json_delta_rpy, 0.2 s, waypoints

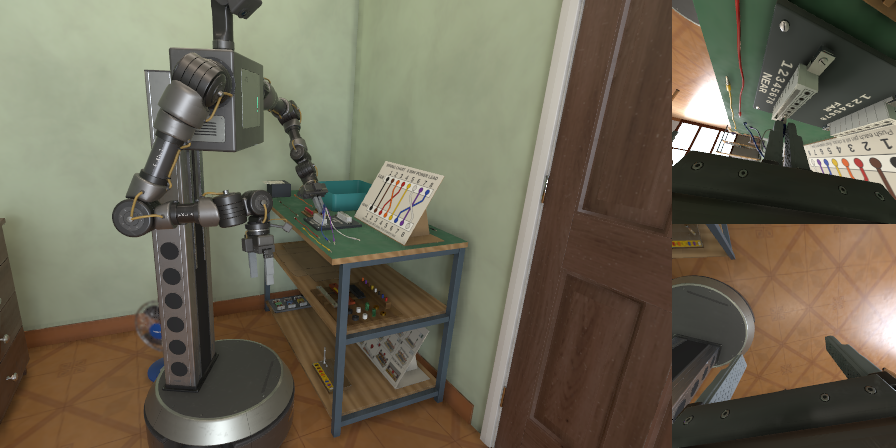R 224 -274 805, 11 -19 -98, 56 -80 22, 110. L 341 341 848, 41 -54 -73, 80 60 0, 5. Base. Camera 459 -1265 1265, -3 96 -28, 100 5 5

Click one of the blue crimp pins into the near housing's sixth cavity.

{"right": {"position": {"x": 0.2, "y": -0.1, "z": -0.1}}, "left": {"position": {"x": -0.6, "y": 0.9, "z": -6.1}, "rotation": {"roll": 0.0, "pitch": 0.1, "yaw": 0.0}, "grip": 0.00}, "base": {"forward": 0.1, "left": 0.0, "turn_left": 0.0}}
